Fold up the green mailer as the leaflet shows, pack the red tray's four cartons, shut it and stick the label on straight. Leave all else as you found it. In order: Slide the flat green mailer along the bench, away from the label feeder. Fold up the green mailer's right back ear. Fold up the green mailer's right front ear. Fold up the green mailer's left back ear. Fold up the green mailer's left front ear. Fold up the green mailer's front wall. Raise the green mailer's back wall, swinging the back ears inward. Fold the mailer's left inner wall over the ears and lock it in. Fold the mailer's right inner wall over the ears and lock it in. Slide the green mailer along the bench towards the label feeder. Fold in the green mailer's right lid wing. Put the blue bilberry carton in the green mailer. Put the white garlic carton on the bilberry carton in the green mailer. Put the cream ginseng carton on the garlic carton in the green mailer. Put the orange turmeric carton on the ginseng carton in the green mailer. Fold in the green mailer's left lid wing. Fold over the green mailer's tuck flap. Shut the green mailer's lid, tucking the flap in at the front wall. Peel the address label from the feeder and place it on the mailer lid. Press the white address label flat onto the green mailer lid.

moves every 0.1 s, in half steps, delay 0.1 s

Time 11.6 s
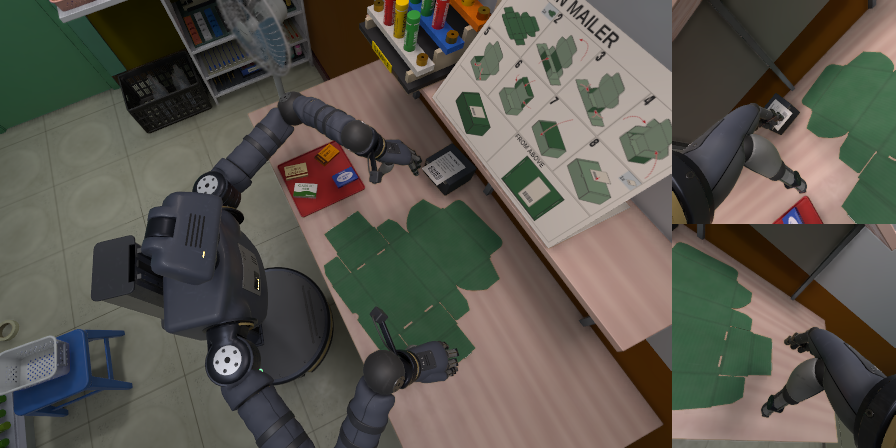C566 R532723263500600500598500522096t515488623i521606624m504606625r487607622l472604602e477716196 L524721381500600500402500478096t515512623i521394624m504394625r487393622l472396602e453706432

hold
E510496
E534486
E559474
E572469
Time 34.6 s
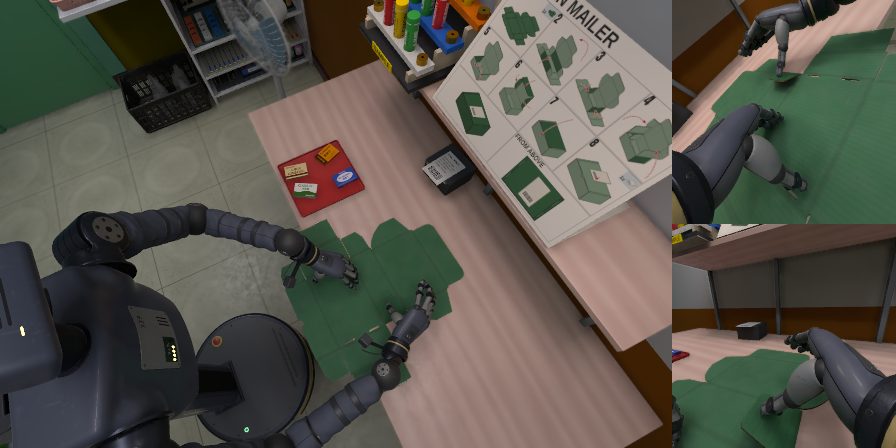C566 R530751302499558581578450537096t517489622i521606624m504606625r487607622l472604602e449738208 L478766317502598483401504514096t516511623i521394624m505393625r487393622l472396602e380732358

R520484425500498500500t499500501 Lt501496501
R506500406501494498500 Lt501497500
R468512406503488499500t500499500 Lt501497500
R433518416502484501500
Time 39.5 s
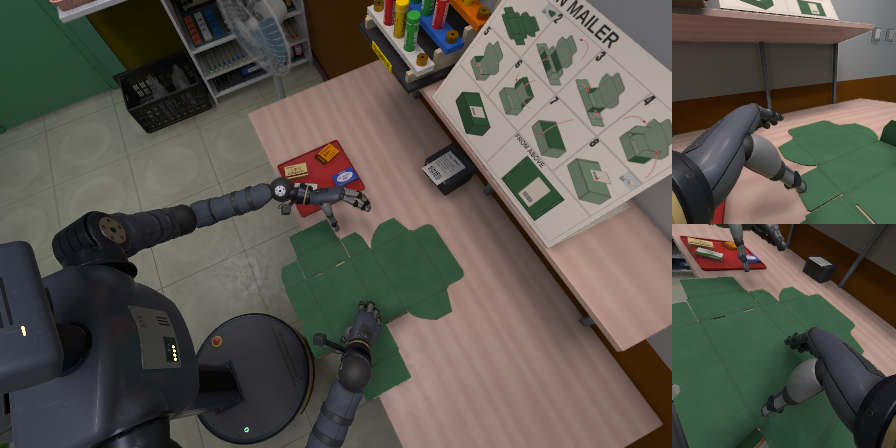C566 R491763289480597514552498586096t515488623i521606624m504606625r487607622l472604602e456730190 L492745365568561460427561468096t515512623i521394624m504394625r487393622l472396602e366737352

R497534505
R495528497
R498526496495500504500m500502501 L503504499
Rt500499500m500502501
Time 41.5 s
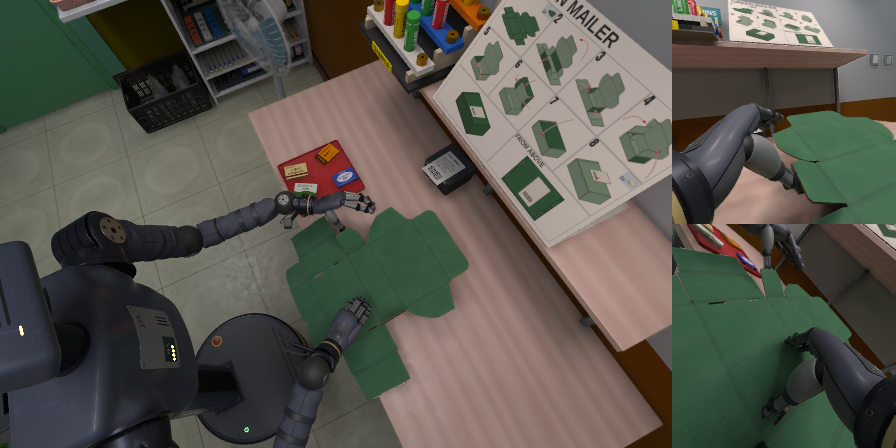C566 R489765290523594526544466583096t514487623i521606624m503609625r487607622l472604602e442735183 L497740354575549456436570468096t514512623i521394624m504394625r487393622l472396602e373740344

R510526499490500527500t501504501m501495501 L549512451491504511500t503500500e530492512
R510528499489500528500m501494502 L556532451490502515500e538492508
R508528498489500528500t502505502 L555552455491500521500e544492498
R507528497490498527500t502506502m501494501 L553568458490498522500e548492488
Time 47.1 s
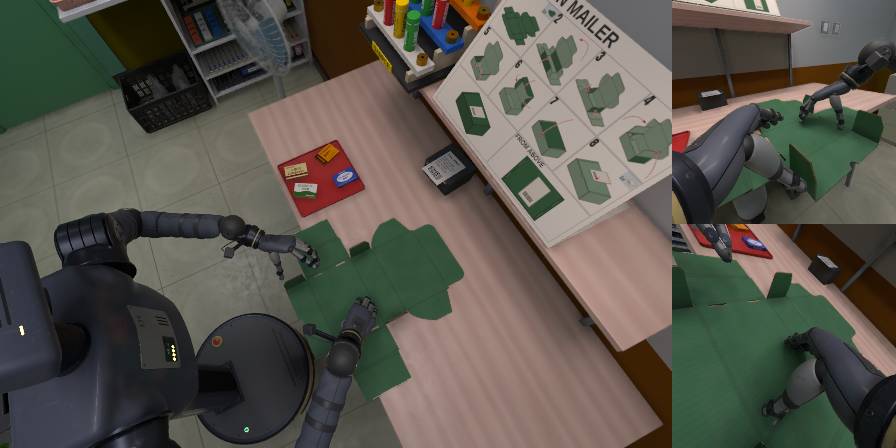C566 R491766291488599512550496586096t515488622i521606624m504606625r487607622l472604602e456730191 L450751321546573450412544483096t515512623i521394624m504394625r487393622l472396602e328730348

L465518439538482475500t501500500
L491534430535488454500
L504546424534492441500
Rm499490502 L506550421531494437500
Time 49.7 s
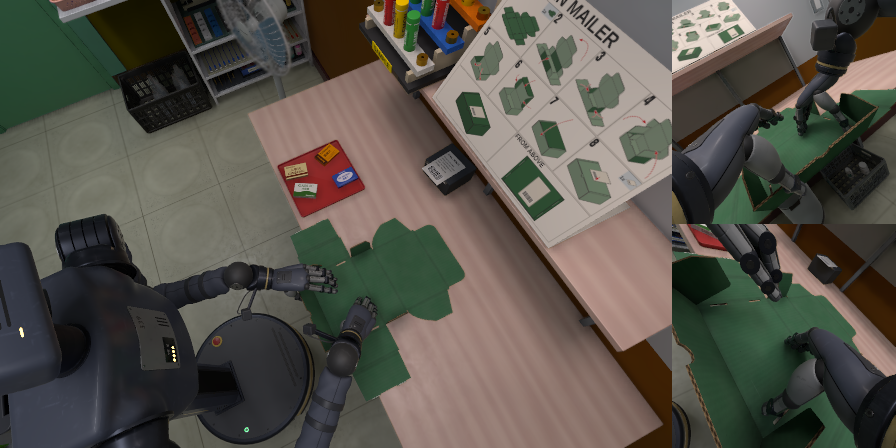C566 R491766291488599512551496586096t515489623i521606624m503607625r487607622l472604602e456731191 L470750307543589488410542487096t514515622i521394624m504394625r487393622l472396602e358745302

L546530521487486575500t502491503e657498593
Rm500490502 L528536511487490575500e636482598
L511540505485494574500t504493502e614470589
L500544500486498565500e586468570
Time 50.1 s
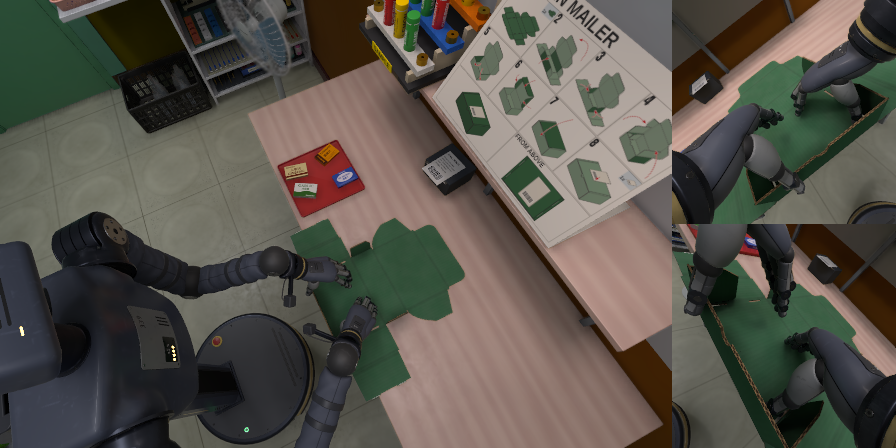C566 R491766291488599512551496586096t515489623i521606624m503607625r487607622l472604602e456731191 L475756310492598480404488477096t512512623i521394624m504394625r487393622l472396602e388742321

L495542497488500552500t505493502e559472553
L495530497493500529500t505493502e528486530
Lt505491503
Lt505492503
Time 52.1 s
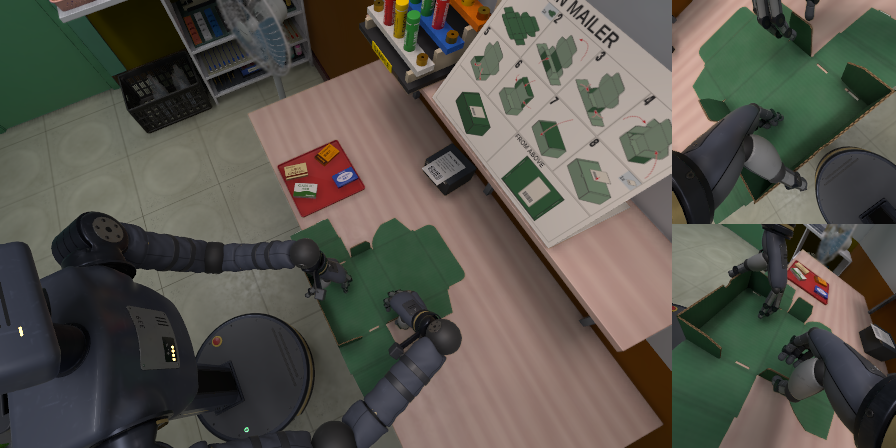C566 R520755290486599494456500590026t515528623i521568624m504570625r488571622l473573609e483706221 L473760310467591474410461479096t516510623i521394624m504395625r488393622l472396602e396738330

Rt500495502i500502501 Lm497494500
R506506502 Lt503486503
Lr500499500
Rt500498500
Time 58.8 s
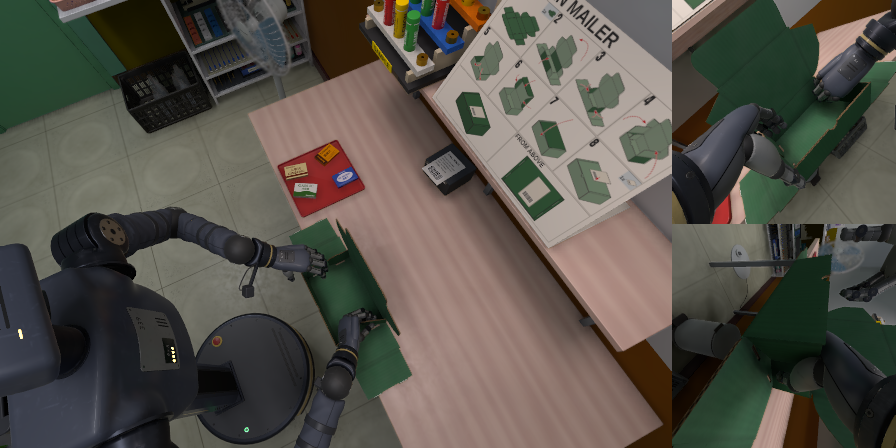C566 R502765287568566532458499591000t510538625i521553626m504551624r487553621l473548609e449729179 L459744321532594491405532500077t515508624i521415626m504416625r488415622l472414609e354730362

L440528573497524457500t500498500i500501500m500501500
L443532573496524459500t500491500
L443544570496520459500t500493499i500499500
L442558567495516456500t500491499
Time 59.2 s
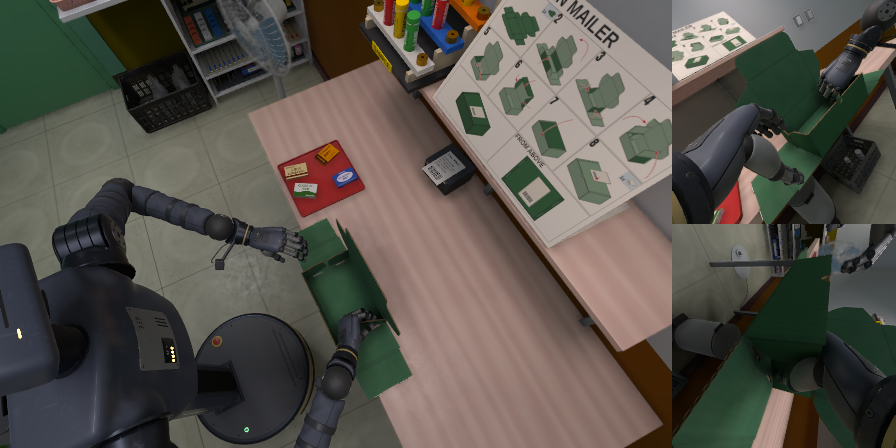C566 R502765287568566532458499591000t510538625i521553626m504551624r487553621l473548609e449729179 L447748334557580481421560513066t515498625i521417626m504417626r488416622l473415609e327711371

L440576559496512455500t500492500
L441598550494504453500t501491500i500506499m500503499
L446612539493496455500t500499500i500500499m500500499
L453612529494490458500t500499500i500499500m500499500
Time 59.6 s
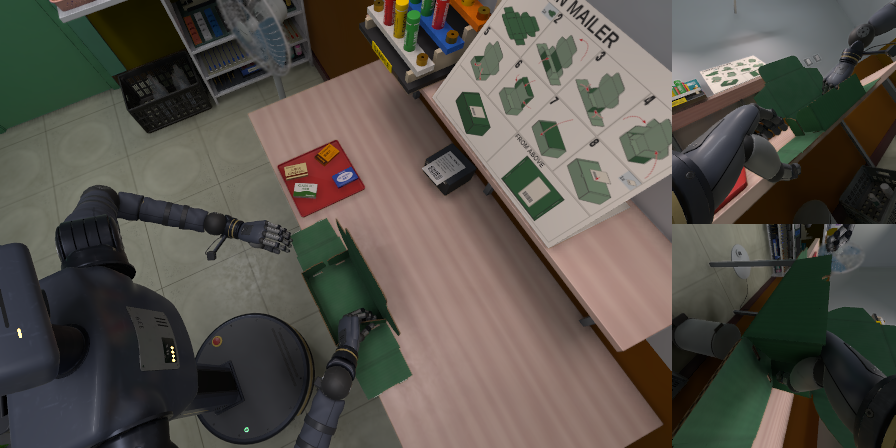C566 R502765287568566532458499591000t510538625i521553626m504551624r487553621l473548609e450729179 L435765344580555476447584513055t515489625i521420625m504418625r488416622l473415609e320716360

L461608523495484461500
L486596510496460466500
L514582500499438473500
L558554507500446486500
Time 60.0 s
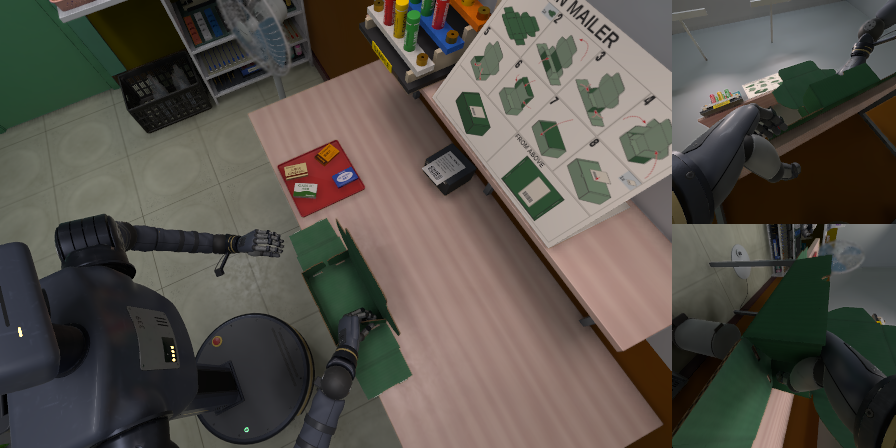C566 R502765287568566532458499591000t510538625i521553626m504551624r487553621l473548609e449729179 L431783348595530499470595500058t515490625i521417625m504417625r488416622l473415609e329735337

L588526519501468496500
L568510523
L528508511499496502500
L505506503
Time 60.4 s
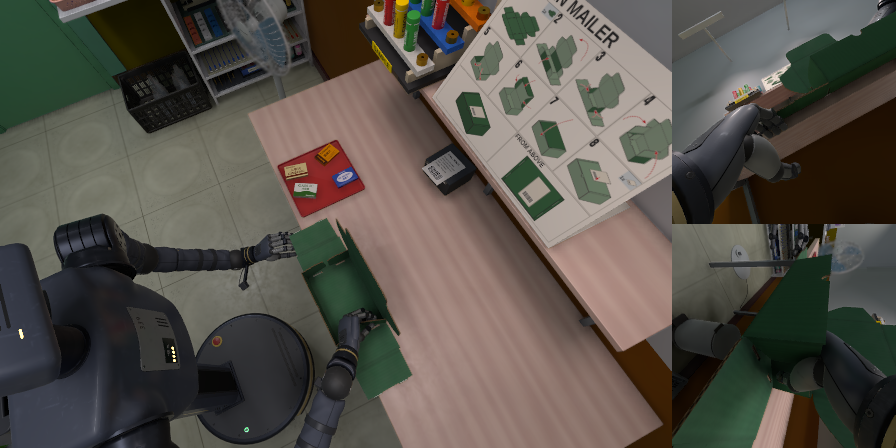C566 R502765287568566532458499591000t510538625i521553626m504551624r487553621l473548609e449729179 L443786351595528512473596496058t515490625i521417625m504416625r488416622l473415609e340741332

hold
hold
hold
L505506503
L505506503
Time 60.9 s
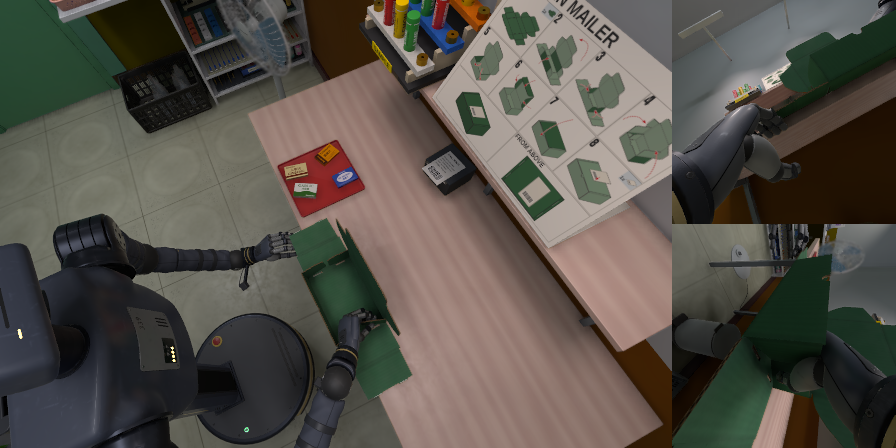C566 R502765287568566532458499591000t510538625i521553626m504551624r487553621l473548609e449729179 L443786351595528513473596496058t515490625i521417625m504416625r488416622l473415609e340741331

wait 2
L505504503
hold
L506484499
L509446494500498500500
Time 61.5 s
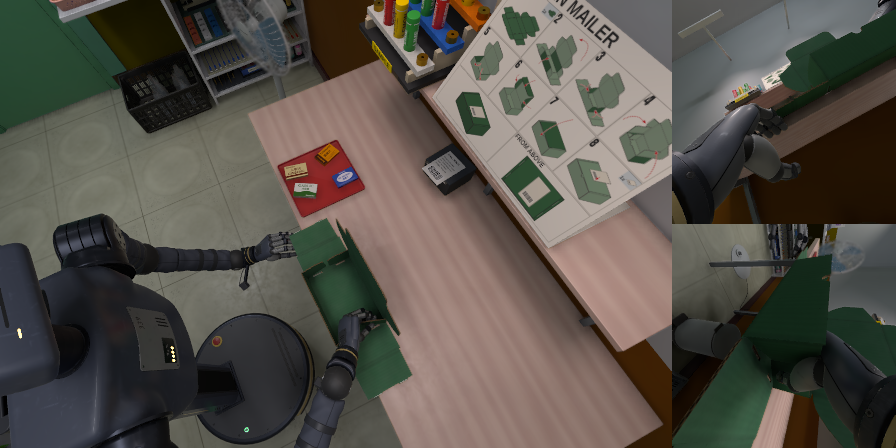C566 R502765287568566532458499591000t510538624i521553626m504551624r487553621l473548609e449729179 L443786351595528513472596496058t515490625i521417625m504417625r488416622l473415609e339740331

L512428489502496504500
L520434484507498512500
L524446485510506521500
L528452487511518526500
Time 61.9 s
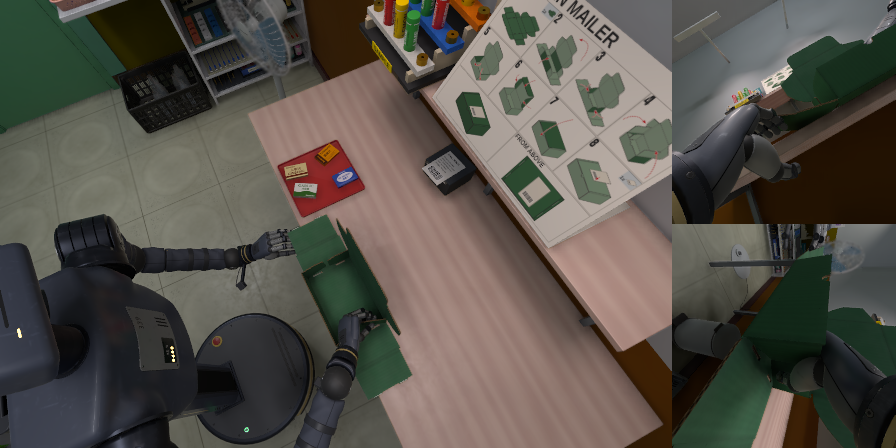C566 R502765287568566532458499591000t510538624i521553626m504551624r487553621l473548609e450729179 L445772348593533515467594499057t515490625i521417625m504417625r488416622l473415609e328736331

L528456490515526531500
L532458495520532532500i500499500
L538456496525538528500
L548456500530542524500
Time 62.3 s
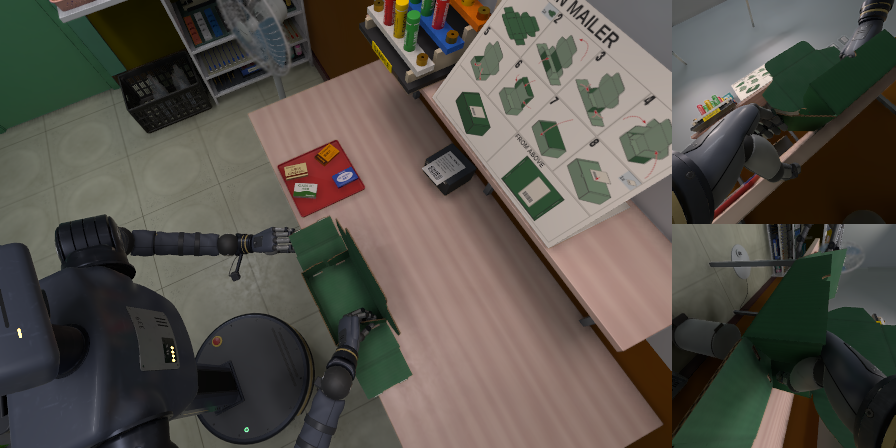C566 R502765287568566532458499591000t510538624i521553626m504551624r487553621l473548609e450729179 L450763345586551502449584520057t515490625i521417625m504417625r488416622l473415609e326727352

L555460500530540517500
L562464497526532507500
L566468490522520500500
L567476484518506495500i501498500
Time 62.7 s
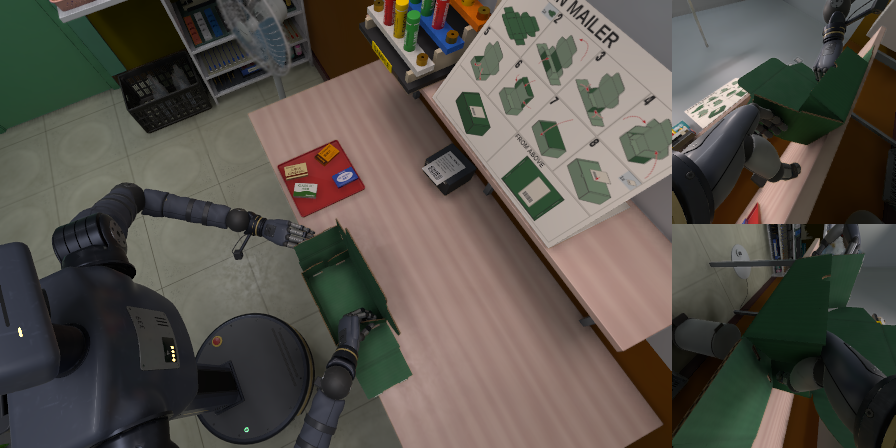C566 R502765287568566532458499591000t510538624i521553626m504551624r487553621l473548609e449729179 L461754343580560493451572550057t515490625i521418625m504417625r488416622l473415609e340717373

L560482484512500493500
L551486488506504494500
L540490486504510498500i500496500
L534494477503514502500
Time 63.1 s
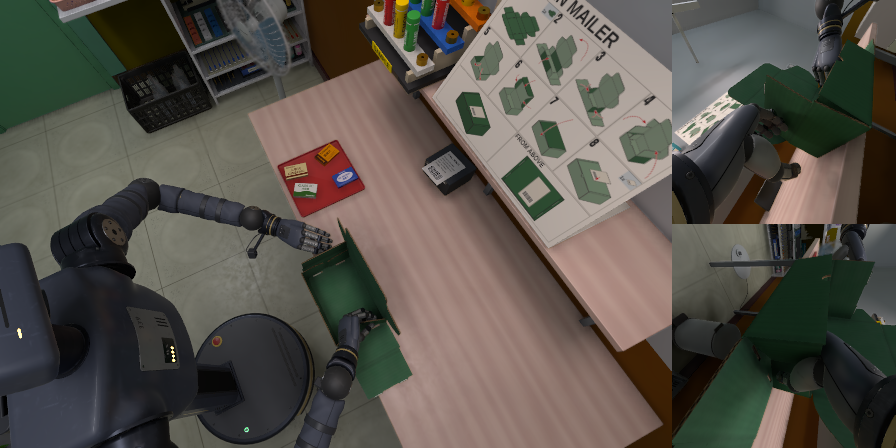C566 R502765287568566532458499591000t510538624i521553626m504551624r487553621l473548609e450729179 L472750341582556495456569557055t515490625i521422625m504417625r488416622l473415609e349718374

L532500469506514506500i501492500
L531510463509514508500i501489501
L531520460517516514500i502487501
L526526467531514522500i502490500
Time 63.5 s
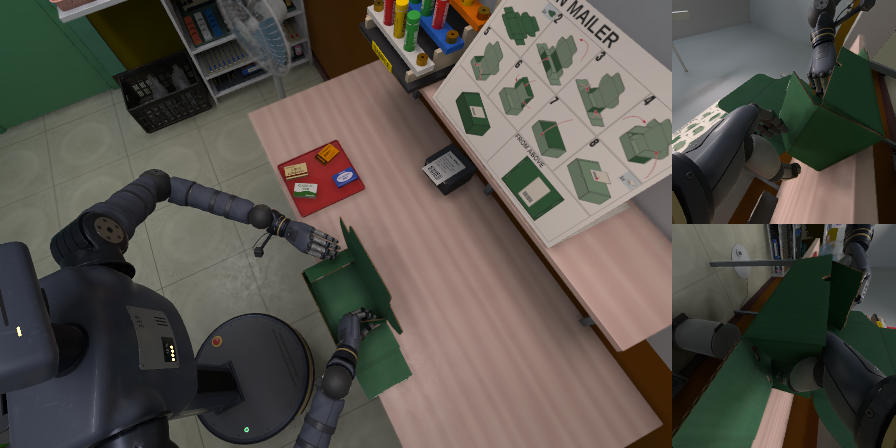C566 R502765287568566532458500591000t510538625i521553626m504551624r487553621l473548609e450729179 L477750334579560490460564565058t515490625i520416625m504417625r488416622l473415609e360714380

L520526480539512525500i502496500
L514524490541510524500i502499500
L511524498540508523500i502501500
L507518500528506516500i502502500
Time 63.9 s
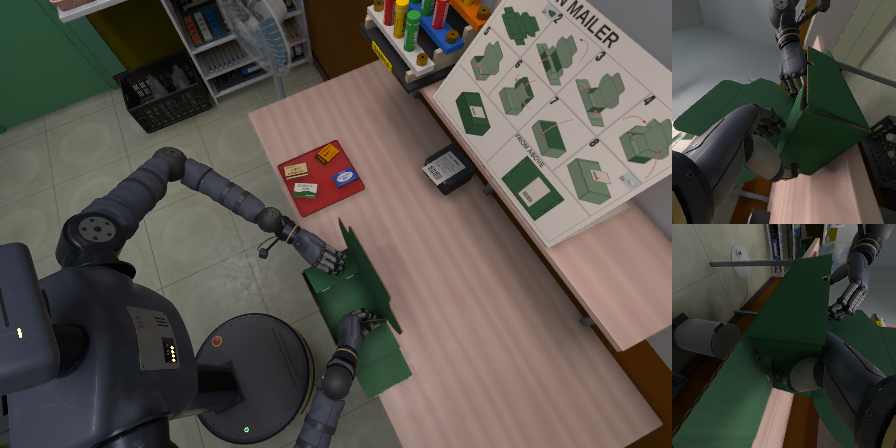C566 R502765287568566532458499591000t510538625i521553626m504551624r487553621l473548609e449729179 L479754330569573503457537583060t515490625i521412625m504417625r488416622l473415609e378695389

hold
Li501502500
hold
Li501502500
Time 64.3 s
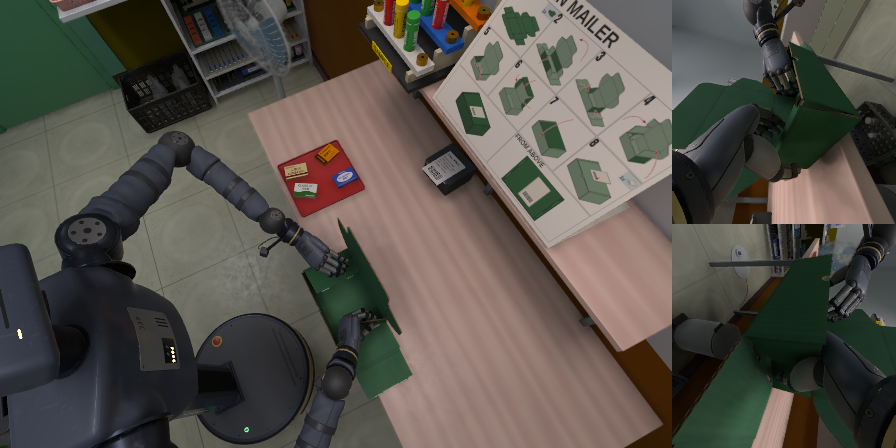C566 R502765287568566532458499591000t510538624i521553626m504551624r487553621l473548609e450729179 L479755330566575508457528586059t515490625i521414625m504417625r488416622l473415609e381691390

L507510497502500504500t500496499i500501500m500505500r500505500l500505500e507502497
L510514492513500506500
L509516489521500509500t500496500m500505500r500505500l500505500
L510518492516500508500t500496500m500505500r500505500l500505500
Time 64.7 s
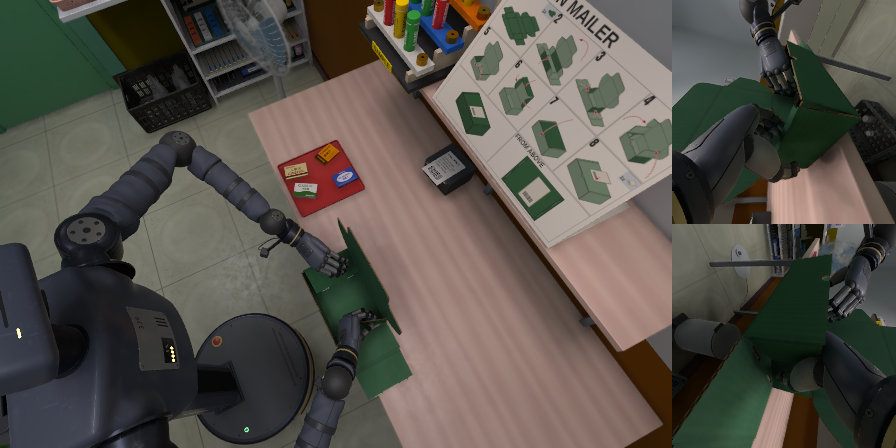C566 R502765287568566532458499591000t510538624i521553626m504551624r487553621l473548609e450729179 L480756330564576513456521587052t515486624i521416625m504421625r488420622l473419609e386688390

L508518495510502507500t500496500m500505500r500505500l500505500
L504520501507500507500t500496500m500505500r500505500l500505500
L503520502508500505500t500496500m500499500r500505500l500505500
L504520505508500505500m500499500r500505500l500505500
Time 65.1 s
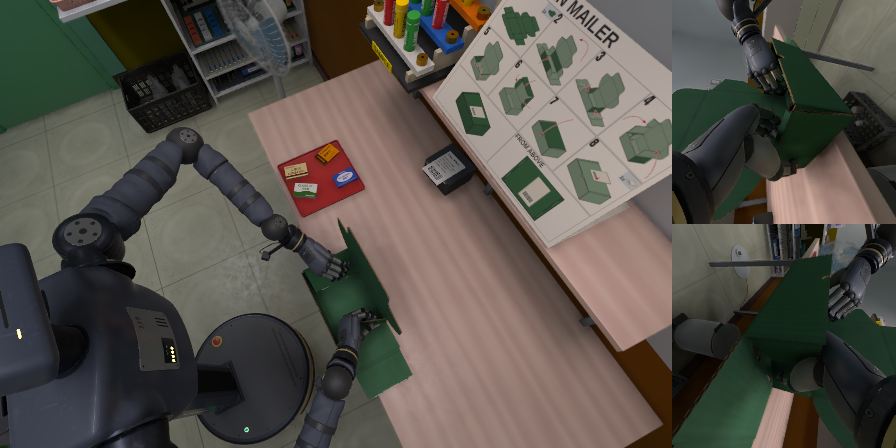C566 R502765287568566532458499591000t510538624i521553626m504551624r487553621l473548609e450729179 L480758329561577520456512589046t515482624i521415625m504425625r488426622l473425609e390686389

L504518505507500507500t500496500r500505500l500505500
L504516505507500507500t500496500r500505500l500505500
L504516505508500505500r500505500l500505500
L504516505507500504500t500496500r500505500l500505500
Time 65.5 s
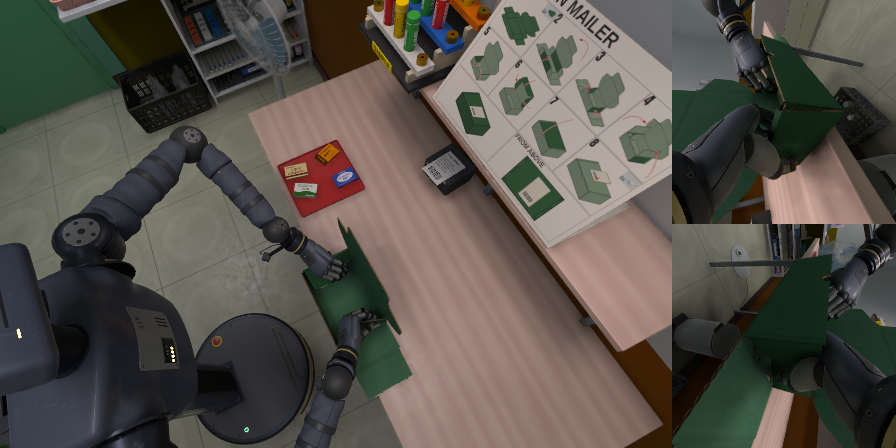C566 R502765287568566532458499591000t510538624i521553626m504551624r487553621l473548609e450729179 L480760330558577524456506589044t515478624i521415625m504424625r488431622l473431609e393684389

L504514505r500501500l500505500
L502512508499500502500t500496500l500505500
L502510508496500499500t501493498i500505500m500502499r500491500l500488500
L502508508489500498500t502482495i499512500m500506499
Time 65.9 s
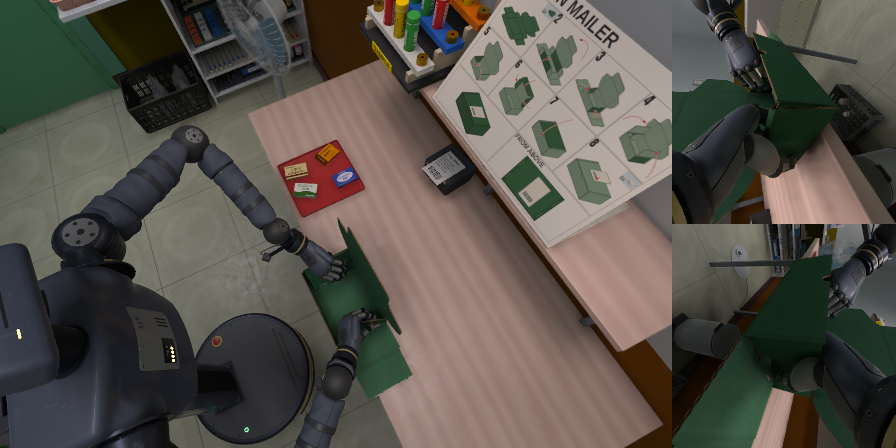C566 R502765287568566532458499591000t510538624i521553626m504551624r487553621l473548609e450729179 L479762331558577526456503590039t515474624i521415625m504424625r487433622l472438609e393684389

L502508508486500496500t503474490i499517498m501509498
L502506508487500494500t503476491m501509498
L502502504487500494500t504477491i500512498m500511497r500505499l500503500
L503500499487502494500t504480493i500508499m500510498r500505499l500504500
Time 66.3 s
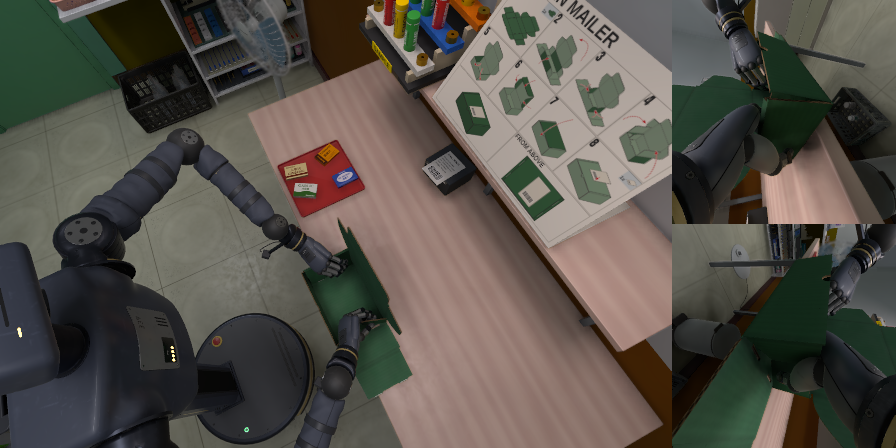C566 R502765287568566532458499591000t510538625i521553626m504551624r487553621l473548609e450729179 L478763333560577521455511589016t515462620i521429624m505430624r487425622l472424609e386689389

L504498498491502496500i500507499m500510498l500505500
L504498498494502498500t504482493m500508498r500503499l500504500
L505498496t503482493i500506498m500507498r500503500l500504500
Li500505499m500507498l500504500
